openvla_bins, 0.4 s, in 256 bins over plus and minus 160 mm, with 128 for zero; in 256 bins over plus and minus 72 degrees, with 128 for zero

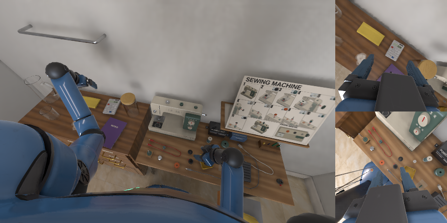R 174 226 688, -31 23 92, 75 -54 39, 50. L -480 -142 755, -10 11 99, 98 -17 12, 94. Base. Camera 966, 0 -59 -81

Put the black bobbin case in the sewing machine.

128 128 128 128 128 128 137 128 128 128 128 128 128 255 142 117 132
